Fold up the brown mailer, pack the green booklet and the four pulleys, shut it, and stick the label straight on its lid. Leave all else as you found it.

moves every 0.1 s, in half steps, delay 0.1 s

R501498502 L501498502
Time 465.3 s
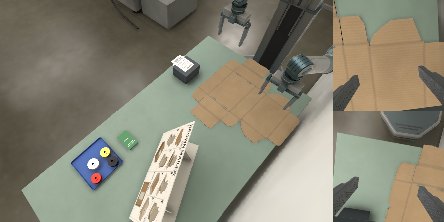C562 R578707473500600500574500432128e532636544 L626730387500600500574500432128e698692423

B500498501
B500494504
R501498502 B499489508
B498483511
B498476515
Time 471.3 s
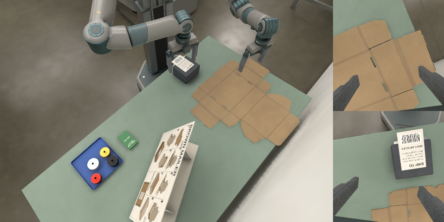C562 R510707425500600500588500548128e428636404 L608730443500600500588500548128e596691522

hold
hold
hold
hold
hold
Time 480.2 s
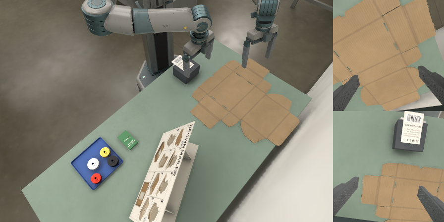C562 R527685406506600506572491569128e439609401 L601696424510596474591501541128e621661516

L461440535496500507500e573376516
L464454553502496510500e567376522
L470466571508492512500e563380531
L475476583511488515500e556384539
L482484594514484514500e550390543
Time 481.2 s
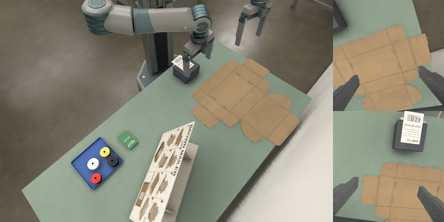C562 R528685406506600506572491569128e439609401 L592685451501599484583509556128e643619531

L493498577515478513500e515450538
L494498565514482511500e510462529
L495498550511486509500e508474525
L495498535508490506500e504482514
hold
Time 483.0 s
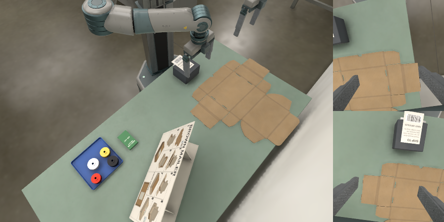C562 R527685406506600506572491569128e439610401 L590685466493600494572509568128e645611538

R499544502e503552500 L499544502e498548496
R499560502e503562500 L499560502e498560496
R499572502e503570500 L499572502e498570496
R499570502e503570500 L499570502e498568496
R497564503e503566500 L497564503e498564496
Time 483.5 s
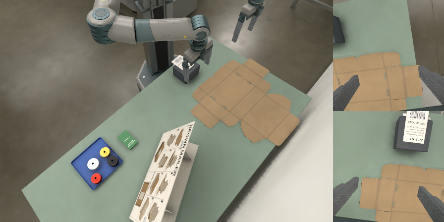C562 R528697406506600506572491569128e439622401 L591697466493600494572509569128e645622538

R499560502e503564500 L499560502e498562496
R497558503e503562500 L497556503e498562496
R497558500e503564500 L499558502e498564496
R497558500e503564500 L497560500e499564494
R497562500e503566500 L497562500e499564494
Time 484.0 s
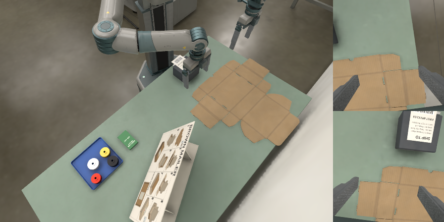C562 R527709406506600506572491569128e439634401 L591710466493600494572509569128e645634538

R499562502e503566500 L497562500e499564494
R499562502e503566500 L499560502e498564496
R499554502e503562500 L499554502e500562497
R499544502e503554500 L499544502e500556497
R499528502e503538500 L499528502
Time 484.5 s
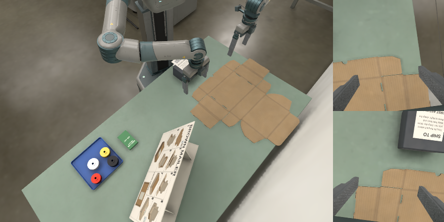C562 R528721406506600506572491569128e439646401 L590721466493600494572509569128e645647538

hold
hold
hold
hold
hold
R510542498499500502460 L507544498501500498460
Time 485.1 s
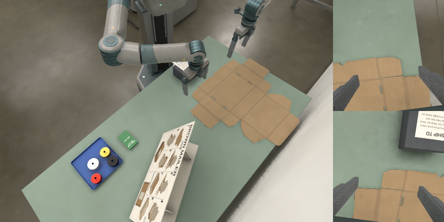C562 R527723406506600506572491569128e439649401 L591723466493600494572509568128e645649538

R521584494496500502460 L517586496503498497460
R529622490496500502460 L526622493504498495460
R531630487496500502462 L530628491504498495460
R524610493e542560509 L521608494503500497462e493550486
R513578497 L510578498
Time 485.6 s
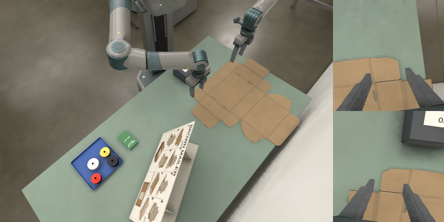C562 R532741404504600505572494569050e446660402 L595741465495600496572506569050e644659536

R504544501 L500542500
L497518500498500499500
R499506502
R499504502500500500500
hold
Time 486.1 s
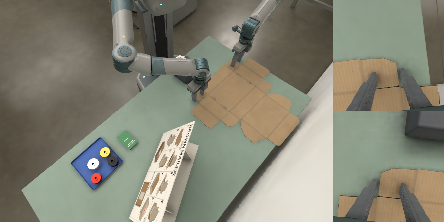C562 R533748404505600504572494569050e448662402 L595749464496600496572505569050e644661536

hold
R505502507 L494502495
R504502514501502498500 L490502490499502502500
R489502530501512498500 L491502482499512502500
R468502549501524498500 L499502476499526502500
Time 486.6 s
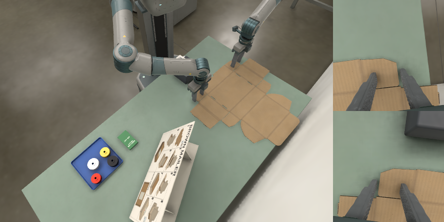C562 R534749405504600503573495569050e448662402 L595749464496600497572505569050e643661534

R454502566501536498500 L513502469499538502500
R457502574501540498500 L525502466497542500500
R473502561503532500500 L523502472497532500500
R487502538 L517502483
R490502515 L514502496
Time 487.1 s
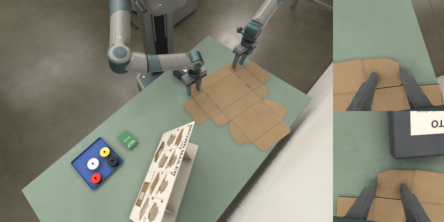C562 R527749415505600501585495552051e442663402 L598749459496600498585505552051e643661532

R486496504 L514496501
R486470501e484482497 L515470504
R487436500501502498500e481460495 L510438503
R496406499e487446494 L502406504499502502500
R496394502503502497500e488444495 L497394503497500503500
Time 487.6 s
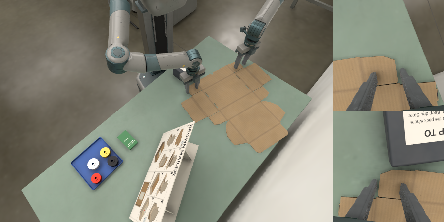C562 R525745415505600502586495550050e440661402 L601746459495600497586505550050e643659534

R497392503503500497500e490444497 L497392503499500504500
R499400502504500495500e487448497 L497398500499500504500
R499428502 L497426500e503468503
R499458502 L497458500499500502500e502482501
hold
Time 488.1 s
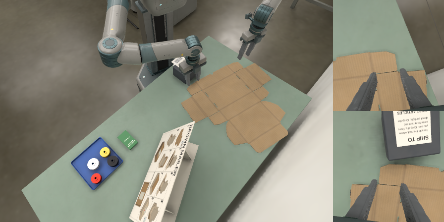C562 R525725416508600504586491550050e436649401 L601725459493600496586508550050e645649537

hold
hold
hold
R498542499499498502500 L497540503501498498500
R500584497497498503500 L496584505
R499622494499496504500 L496620505503496497500
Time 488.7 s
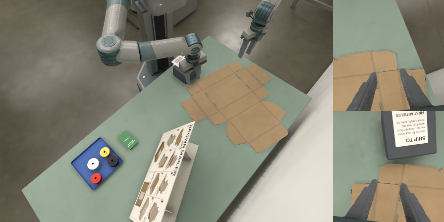C562 R525726416507600504586492550050e437651401 L600726459493600496586508550050e645651536

R502628494497496503500 L496626502503496497500e491558480
R503606497 L495604503501498496500
R502576501 L493576502
R499542502 L493542502
hold
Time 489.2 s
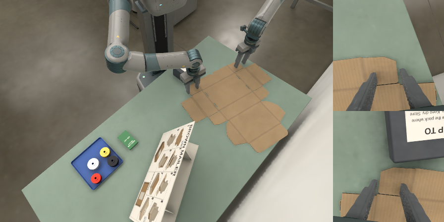C562 R526748415505600503585494552050e440663402 L600748460495600497585505552050e643660534

R499506502500500500500 L497506500500500500500
hold
hold
hold
R505504507 L491504498
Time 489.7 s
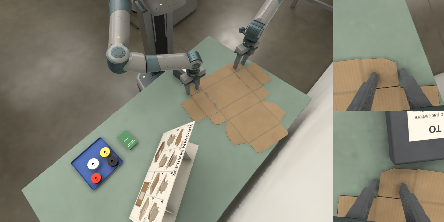C562 R526749415505600503585495552050e441663402 L600749460496600498585505552050e643660533

R511504509 L487504494
R512504510 L485504493
R511500509503500497500 L487502494497500503500
R506486508506500489500 L490486497494500511500
R506466508512500479500 L490468497488500521500
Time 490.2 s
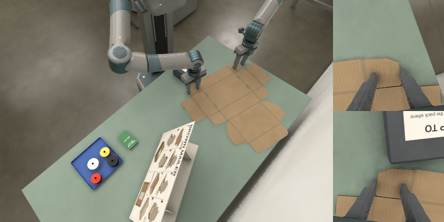C562 R527749415504600503586495552051e442663402 L599749459496600497585505552051e643660532

R510446510518500468500 L487448494482500529500
R515432513520500462500 L481432492476500535500
R523428519520500462500 L472428487476500535500
R528434520521500465500e451500503 L467432483479500535500
R521444515519500471500 L475442487484502529500
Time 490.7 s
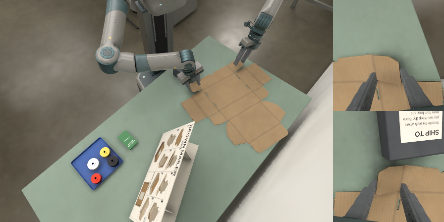C562 R529737417525596514582471549051e428663402 L596737458476596485582529550051e646659545

R508460506515500476500 L488458495485502524500
R485494493512500479500 L511494509488500521500
R466526482511500480500 L532528521488500518500
R463558482510500485500 L533558522491500514500
R470570486 L527570517492500509500e500528531
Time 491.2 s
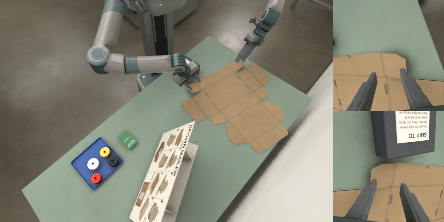C562 R527737416538590523577456546050e417667404 L598737459462590478577544546050e647662555

R484556492 L515556510e498522512
R491532495
hold
hold
hold
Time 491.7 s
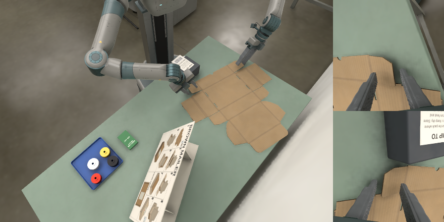C562 R525744414540589524576454546050e415671405 L600744460460588476576547546050e647665557

hold
R499500502 L499498502
hold
R499500502
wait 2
R508500506 L488498495
R517498511 L479498491
R518496512 L478496489
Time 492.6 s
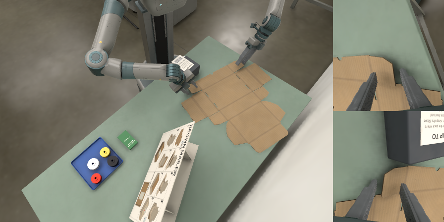C562 R526744415540589524576454546050e415672406 L600744460460589476576546546050e647665557

R512492510 L484492492
R509482508 L488482495
R511472509 L487472494
R514464511 L482464493
R523462516501500498500e522480492 L475462487
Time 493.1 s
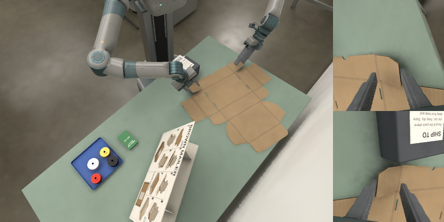C562 R529742416540589524576454546050e417671405 L597742458461589476576546546050e647664555

R546460530 L450460472
R573464547 L423462455500500503500
R595480560502500494500 L401480442498500506500e483506414
R604504565504500493500 L393504438496500507500e478518410
R597536562 L401536442e473534413
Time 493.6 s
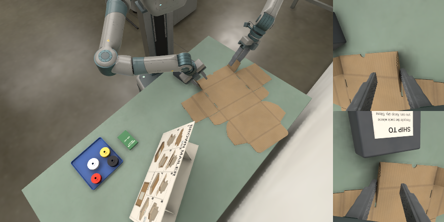C562 R541736423541588524575452545050e427668403 L585736451459588476575547546050e646663546

R582558555 L413558452e471542422
R555552537 L441552467
R529532521 L467532483
hold
R505504507 L491504498499500502500
